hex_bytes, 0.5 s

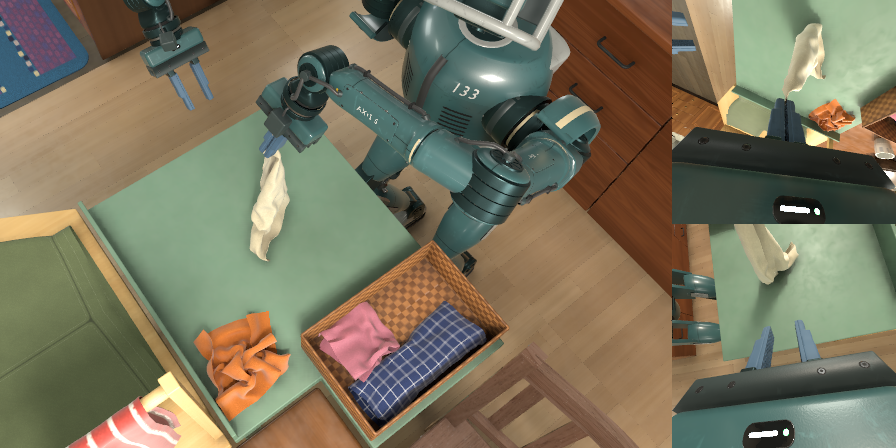R -220 1038 739, 38 77 -51, -80 0 -60, 31. L -74 965 587, -43 90 -11, 66 23 -71, 2. Base. Camera 1212, 4 91 42, 100 -4 0

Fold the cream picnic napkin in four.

7E47DF8928027C7801B7DB278E68FF7AB8937EBFFF800800800
